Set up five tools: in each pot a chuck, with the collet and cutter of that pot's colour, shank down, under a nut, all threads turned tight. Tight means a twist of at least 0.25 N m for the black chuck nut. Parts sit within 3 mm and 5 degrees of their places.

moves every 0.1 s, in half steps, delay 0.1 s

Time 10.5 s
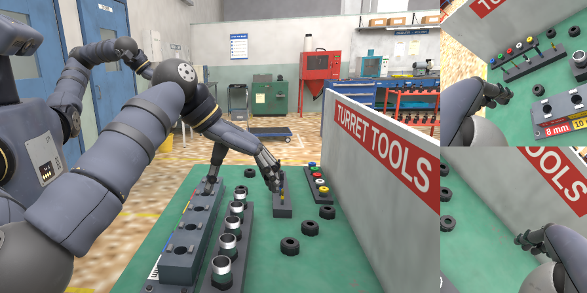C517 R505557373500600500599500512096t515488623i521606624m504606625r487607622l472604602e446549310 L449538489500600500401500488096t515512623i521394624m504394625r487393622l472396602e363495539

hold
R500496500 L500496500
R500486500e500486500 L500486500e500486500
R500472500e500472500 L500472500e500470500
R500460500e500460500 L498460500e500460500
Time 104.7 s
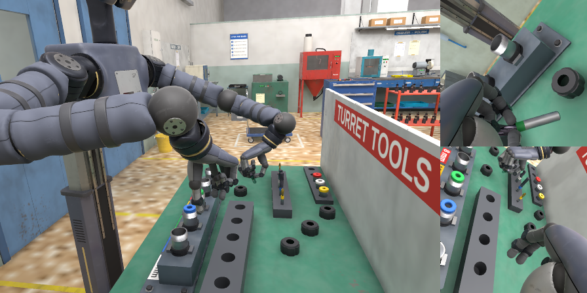C517 R490567378500600500551500586051t515513625i523580625m506580626r490541566l479539559e403526349 L521601478494597475598500479001t517465606i519444608m507455563r490458556l478458551e504541543

L502502506466500508500
L502502506464500508500
L500504506464500508500
L500504506464500508500
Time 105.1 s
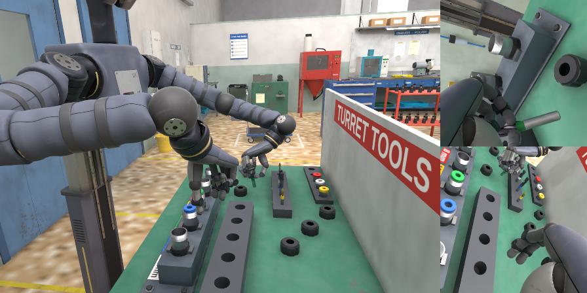C517 R490567378500600500551500586051t515513625i523580625m506580626r490541566l479539559e403526349 L521601478488586451598502479001t517465606i519444608m507455563r490458556l478458551e501546550

L502504506464500508500
L502504504466500508500
L500502502468500508500e488514512
L498494498480498506500
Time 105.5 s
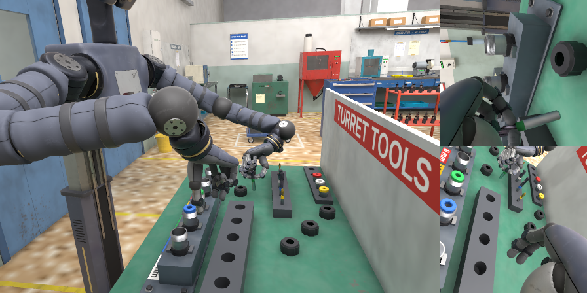C517 R490567378500600500551500586051t515513625i523580625m506580626r490541566l479539559e403526349 L521601478483570430598502478001t517465606i519444608m507455563r490458556l478458551e497551555

L496486490492498502500
L488480470498498500500
L480480450500496500500
L473478430502494500500
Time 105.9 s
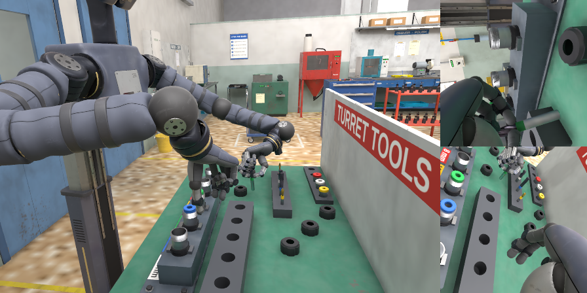C517 R490567378500600500551500586051t515513625i523580625m506580626r490541566l479539559e403526349 L519598474483564425598503480001t517465606i519444608m507455563r490458556l478458551e497552555

L469478420500492500500
L467480416500492500500e504504466
L465484418500492500500e504502464
L469490426500492500500e502504464
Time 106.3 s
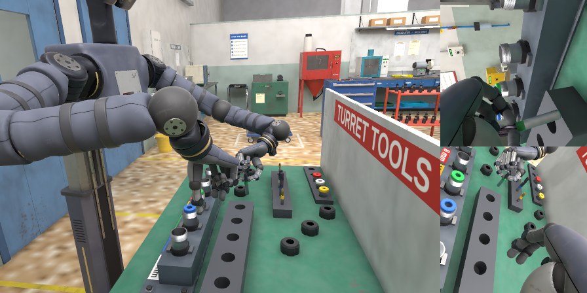C517 R490567378500600500551500586051t515513625i523580625m506580626r490541566l479539559e403526349 L512594456487565425599503485001t517465606i519444608m507455563r490458556l478458551e497553549

L475498438500494500500
L484500456498496500500t501496499i501505497r500499499
L490500474
hold
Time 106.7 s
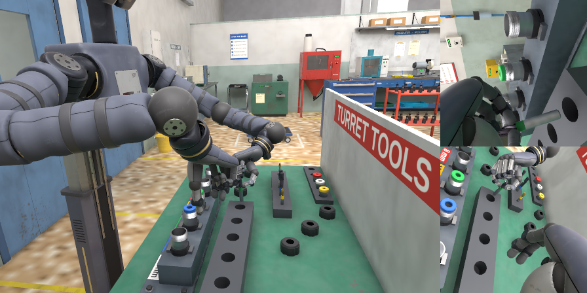C517 R490567378500600500551500586051t515513625i523580625m506580626r490541566l479539559e403526349 L508593444490565424599503489001t517465606i519444607m507455563r490457556l478458551e497554542

L498498498
hold
hold
L506502506
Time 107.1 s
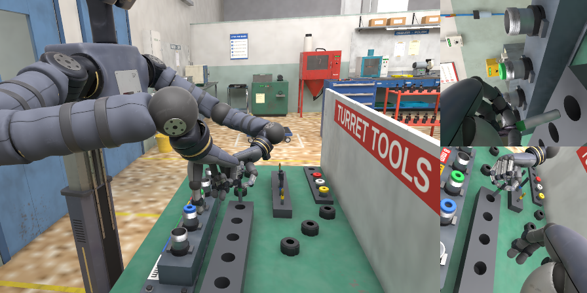C517 R490567378500600500551500586051t515513625i523580625m506580626r490541566l479539559e403526349 L508593444490564424599503489001t518466606i519444607m507455563r490457556l478458551e497555541

L510506510500502500500
L506510508
L502512504
L500514502
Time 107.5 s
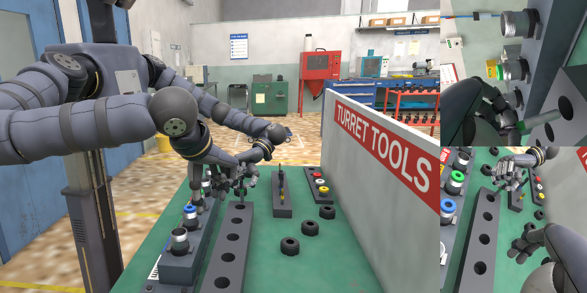C517 R490567378500600500551500586051t515513625i523580625m506580626r490541566l479539559e403526349 L509595445489564424599503488001t518466606i519444607m507455563r490457556l478458551e497555541

L498516502
L498516502
L500516504
L500518504
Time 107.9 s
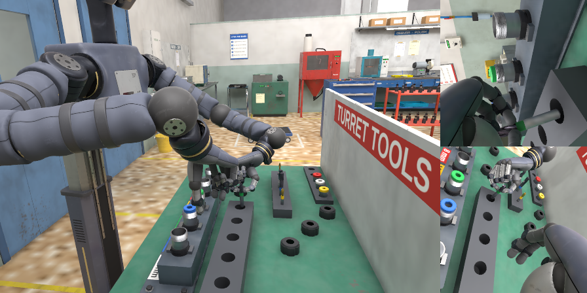C517 R490567378500600500551500586051t515513625i523580625m506580626r490541566l479539559e403526349 L509598445489564424599503488001t518466606i519444607m507455563r490457556l478458551e496556540

L498522504
L498524504
L500526504
L500528504
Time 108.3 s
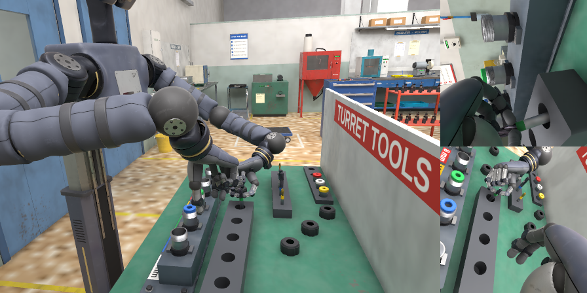C517 R490567378500600500551500586051t515513625i523580625m506580626r490541566l479539559e403526349 L509603446489564424599503488001t518466606i519444607m507455563r490457556l478458551e495557540

L498526504502500500500
L498516502
L500506500
L502500496
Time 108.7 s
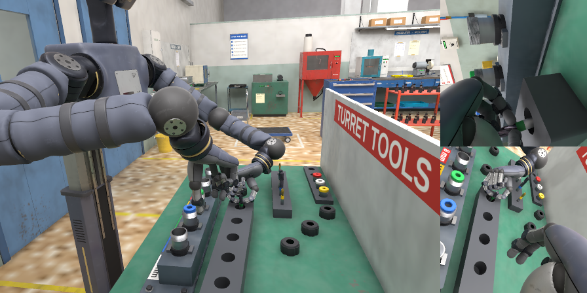C517 R490567378500600500551500586051t515513625i523580625m506580626r490541566l479539559e403526349 L508607447489565425599503488001t518466606i519444607m507455563r490457556l478458551e494559539

L502498492
L502498490
L502500490
L502500494
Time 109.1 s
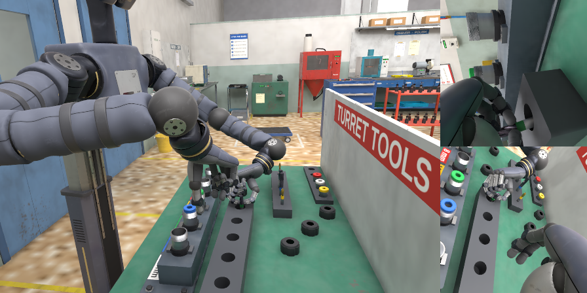C517 R490567378500600500551500586051t515513625i523580625m506580626r490541566l479539559e403526349 L509607445489565425599503488001t518466606i519444607m507455563r490457556l478458551e494559537

L502502496
L500504498
L500504500
hold
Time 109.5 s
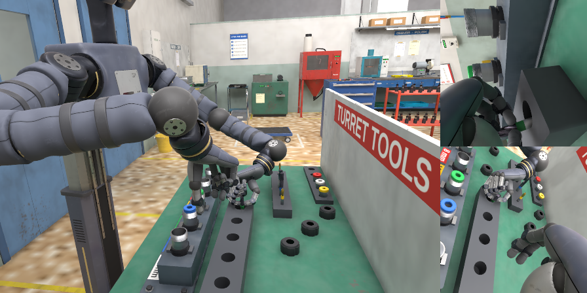C517 R490567378500600500551500586051t515513625i523580625m506580626r490541566l479539559e403526349 L509608444489565425599503488001t518466606i519444607m507455563r490457556l478458551e494559536

hold
hold
L500500500500502500500t500498500i500503499
Lt501500500i500501500
Lt500501500i500498500
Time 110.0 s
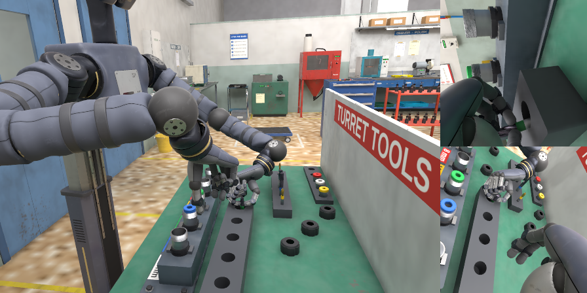C517 R490567378500600500551500586051t515513625i523580625m506580626r490541566l479539559e403526349 L509608444489565425599503488001t518466606i519444608m507455563r490457556l478458551e494559535

Lt500503500i500497500
Lt499504500i499496500
Lt499509500i498490500m500501504r500501502l500501502
L500496502t499508501i498489500m500500506r500502506l500501503e506494506
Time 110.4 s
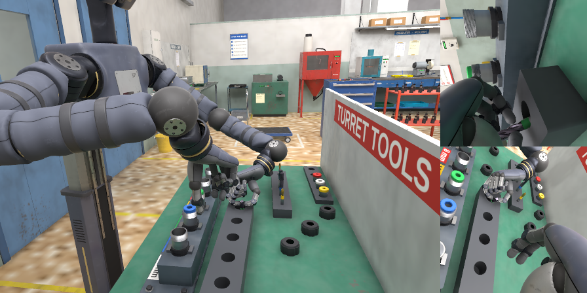C517 R490567378500600500551500586051t515513625i523580625m506580626r490541566l479539559e403526349 L509608444488565425599503487006t518469607i518441608m507455563r490457556l478458551e494559535

L500490506i499492500m500500506r500501504l501503504
L502482510t500502500m500500506r500502504l501501505
L502474514t500500499m500501505r500501505l500500503
L502464518l500500503
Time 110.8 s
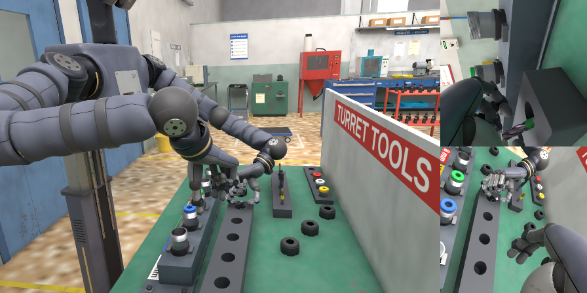C517 R490567378500600500551500586051t515513625i523580625m506580626r490541566l479539559e403526349 L509606445489565425599503487018t517476607i517431608m507456570r490459561l479461555e495558537

L502454524m500500502
L502446526r500500502l500500502
L504440526502500500500
L502432516514502498500e522460516
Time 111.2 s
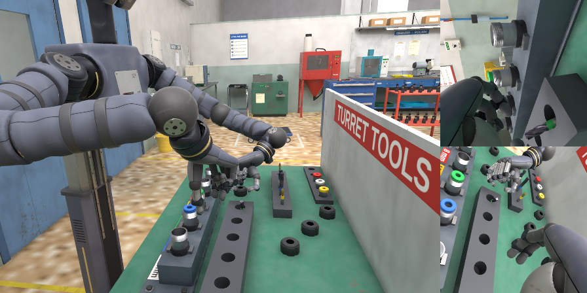C517 R490567378500600500551500586051t515513625i523580625m506580626r490541566l479539559e403526349 L510597450489565425599503487018t517476606i517431608m507456574r490460565l478461559e496555544

L500430504530502496500l501500501e532444494
L498454494538500496500e530448474
L498482492538500496500
L500496494538500494500
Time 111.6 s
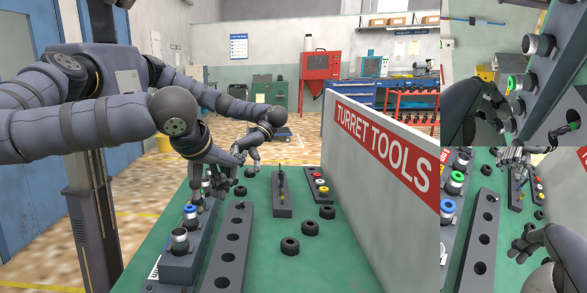C517 R490567378500600500551500586051t515513625i523580625m506580626r490541566l479539559e403526349 L510585452490578438599502487018t517476606i517430608m507456574r490460566l479461560e502546543

L500498496538500494500
L500498496538500494500
L498496494538500496500
L498498494538500494500
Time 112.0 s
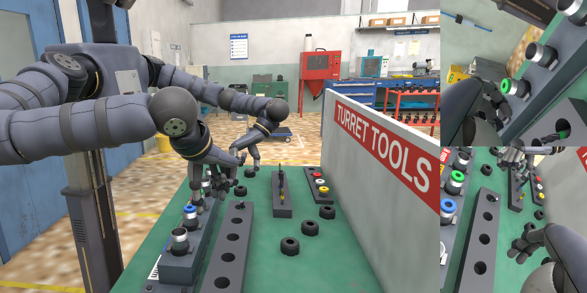C517 R490567378500600500551500586051t515513625i523580625m506580626r490541566l479539559e403526349 L510585452494592462599501488018t517476606i517430608m507456574r490460566l479461560e505539534

L498498494538500494500
L498498494538500494500
L498500494536500496500
L500500496522500496500
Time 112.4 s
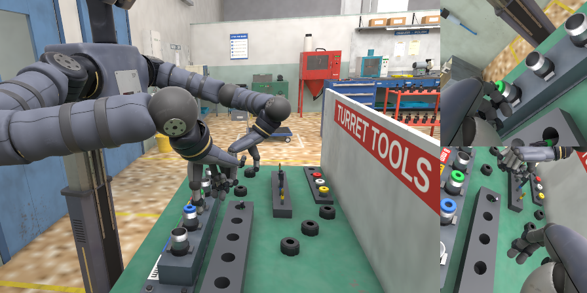C517 R490567378500600500551500586051t515513625i523580625m506580626r490541566l479539559e403526349 L510584452498599490599500488018t517476606i517430608m507456574r490460566l479461560e505533521

L500500500508500498500
L500498502
hold
hold
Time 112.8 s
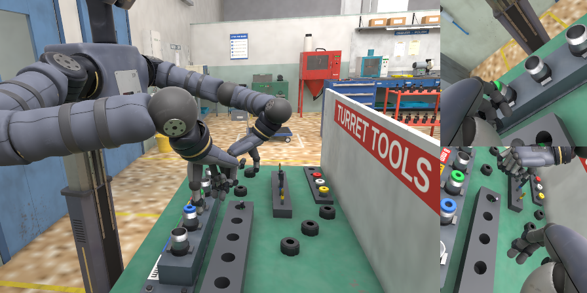C517 R490567378500600500551500586051t515513625i523580625m506580626r490541566l479539559e403526349 L510584451500600500599500488018t517476606i517430608m507456574r490460566l479461560e504532516

Lt500502504i500496506m499500505
Lt501511514i501485515m499498521
Lt502524517i504472516m498478542
Lt498531512i506471509m500445544
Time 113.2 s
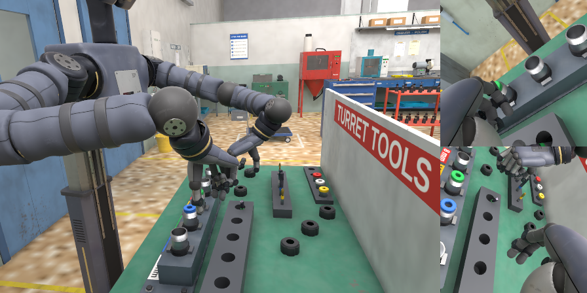C517 R490567378500600500551500586051t515513625i523580625m506580626r490541566l479539559e403526349 L510584451500600500599500488024t517479612i517425616m506457581r490460566l479461560e504532516

Lt498525503i505483502m501447528
Lt498512499i503495500m502460508
Lt499505499i502497499m501482500
hold
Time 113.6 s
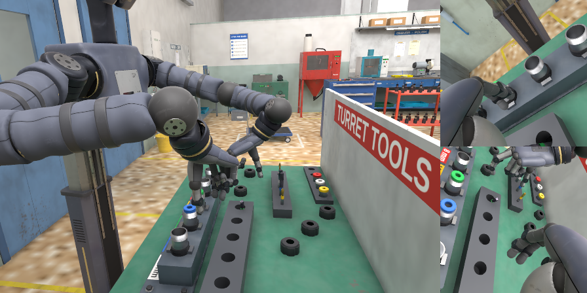C517 R490567378500600500551500586051t515513625i523580625m506580626r490541566l479539559e403526349 L510584452500600500599500488096t516510623i523397625m506402625r490460566l479461560e504532516

hold
Li500499500
L500502500t500496501i500508501m500505500
L500506496500498500500t500489501i500516501m500512500
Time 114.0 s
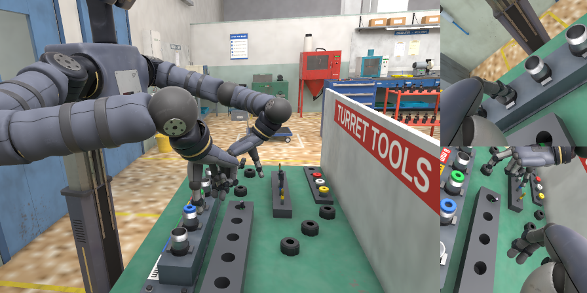C517 R490567378500600500551500586051t515513625i523580625m506580626r490541566l479539559e403526349 L510584451500600500599500488096t515512623i524394624m506394625r490460566l479461560e504532516

L500514490500494500500t500488501m500512500e498500492
L500528478500488500500t500487500i500512500m500512500e494506482
L500540468500482500500t500488500i500513500m500512500e488514474
L500546464500480500500t500487500i500513500m500512500e484514470
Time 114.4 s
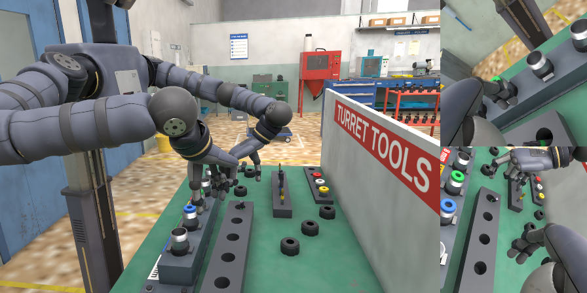C517 R490567378500600500551500586051t515513625i523580625m506580626r490541566l479539559e403526349 L510588449500600500600500493076t515499624i524411625m506407625r490460566l479461560e504532514

L500544466500482500500t500487500i500512500m500512500e486506470
L500534476500486500500t500489500i500505500m500512500e490502478
L500520486500492498500t500490500i500505500m500510500
L500508494498496500500t500498500i500503500m500505500
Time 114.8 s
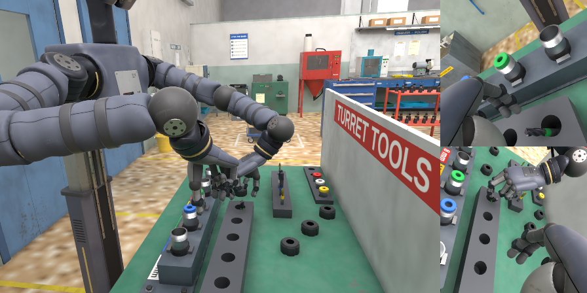C517 R490567378500600500551500586051t515513625i523580625m506580626r490541566l479539559e403526349 L510597442500600501600500506045t515484624i524425625m506422625r490460566l479461560e501534507

L500502498498498500500t500497500i500503500m500503500
Lt500499500i500501500
Lt500494499i500503500m500504499r500499498l500500498
Lt500499500i500501500m500501500r500499500l500501500
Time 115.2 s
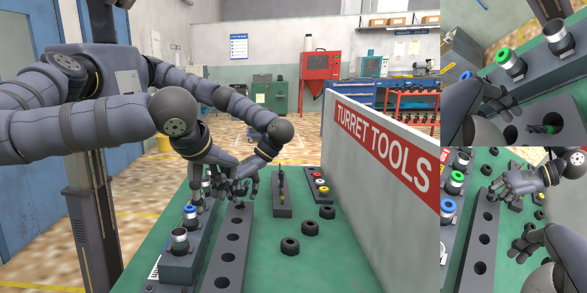C517 R490567378500600500551500586051t515513625i523580625m506580626r490541566l479539559e403526349 L510598441500600500600500508036t515479624i524428625m506428625r490460566l479461560e500535507

Lm500499500
Lt500501500i500499500r500500501l500500501
Lm500499500
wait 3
L498506504t500496500i500505500m500504500
L498512506
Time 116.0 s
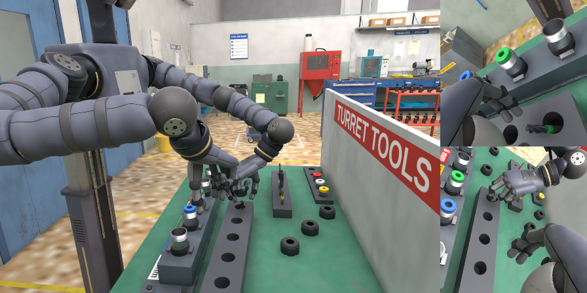C517 R490567378500600500551500586051t515513625i523580625m506580626r490541566l479539559e403526349 L510598441500600500600500508034t515478624i524429625m506428625r490459566l479461560e500535507

L498522510i500505500m500504500
L500528514t500497500i500505500m500505500
L500530516t500497500i500505500
L502528516t500497500i500505500m500505500
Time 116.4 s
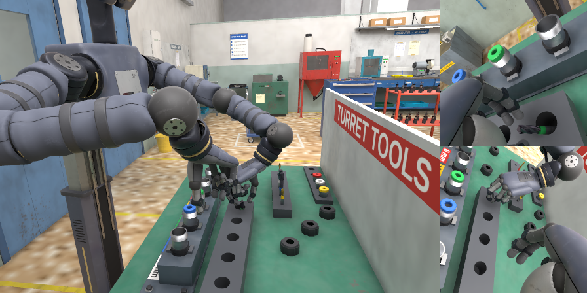C517 R490567378500600500551500586051t515513625i523580625m506580626r490541566l479539559e403526349 L510602443500600500600500508024t515473624i524435625m506433625r490459566l479461560e500537508

L500522512t500497500i500505500m500505500
L500516508t500497500i500505500m500505500
L500508504t499496500i500505500m500505500
Lt499496500i500505500m500505500
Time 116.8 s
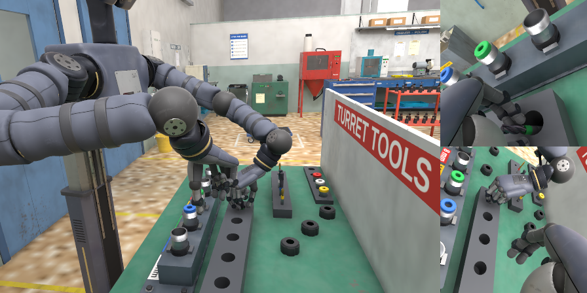C517 R490567378500600500551500586051t515513625i523580625m506580626r490541566l479539559e403526349 L510607446500600500600500508015t516470624i524441625m506440625r490459566l479461560e500539510

Lt500496500i500505500m500505500
Lt500496500i500505500m500505500
Lt500501500i500501500m500505500
Lt501494498i499503498m500502498r500500499l500500499
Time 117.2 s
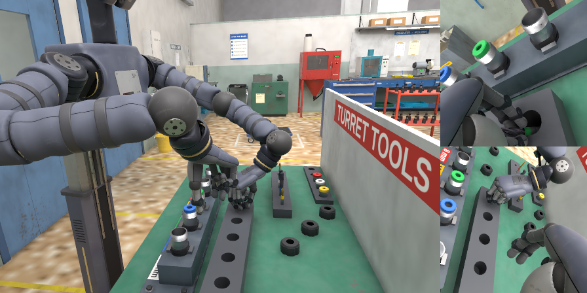C517 R490567378500600500551500586051t515513625i523580625m506580626r490541566l479539559e403526349 L510607446500600500600500508007t515467625i524446626m506445626r490459566l479461560e500540510

Lt501488496i498505497m500504497r500500497l500500497
Lt501487496l501500497
L500496504t501489497r500500497
L500492510r500500497l501499497
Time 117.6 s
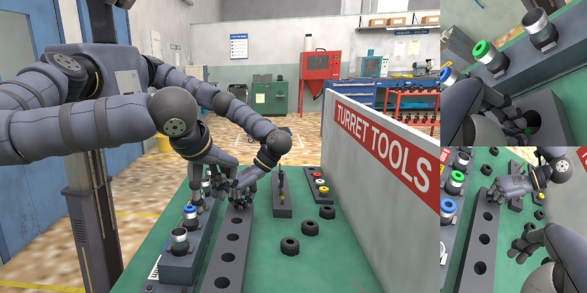C517 R490567378500600500551500586051t515513625i523580625m506580626r490541566l479539559e403526349 L510607446500600500600500508005t515466624i524447625m506446625r490459564l479461557e500540510

L500492512i499505498m499505497
L500494514t501489497r500500497l500500498
L500496514m500506497r500500497l500500498
L502496512t501488496i499506498l500500498
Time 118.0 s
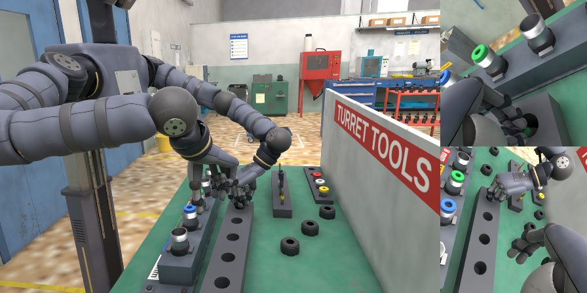C517 R490567378500600500551500586051t515513625i523580625m506580626r490541566l479539559e403526349 L510606448500600500600500508004t515465624i524448625m506445625r491459561l479460555e501539513

L502496512t501487495m500507497r499499497l500499498
L500496514i498506498l500499498
L500498514
L500500514r500499499l500499499
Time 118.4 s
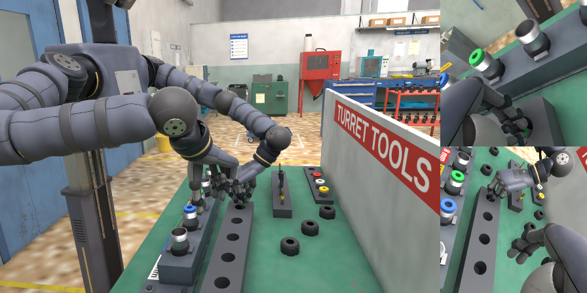C517 R490567378500600500551500586051t515513625i523580625m506580626r490541566l479539559e403526349 L511605451500600500600500508002t516464624i524448625m506445625r490459557l479459552e502539517

L500500514
L502498512
L502492504
L502486498502500500500
